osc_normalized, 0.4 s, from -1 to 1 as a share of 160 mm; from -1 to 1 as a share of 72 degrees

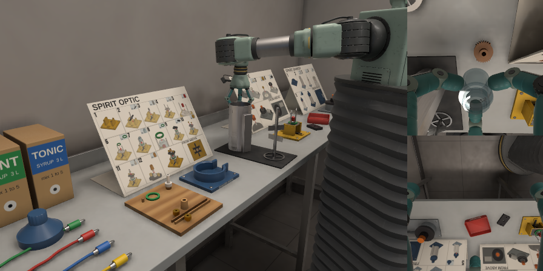R 393 -381 372, 0 0 -100, 0 100 0, 142, tips 0 -82 147, 71 41 147, -71 41 147. L 531 321 148, 1 0 -100, 88 -47 1, 33, tips 0 25 132, 21 -12 132, -21 -12 132. Base. Camera -671 910 458, 90 -31 -32, -33 -94 -1

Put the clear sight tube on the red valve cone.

[0.002, -0.001, -0.001, 0.000, 0.000, 0.000, -1.00, 0.000, 0.000, 0.000, 0.000, 0.000, 0.000, 0.000, 0.000, 0.000, -0.153, -0.644, 0.148, 0.005, 0.004, -0.008, 0.75, 0.000, 0.000, 0.000, 0.000, 0.000, 0.000, 0.000, 0.000, 0.000, 0.000, 0.000, 0.000]
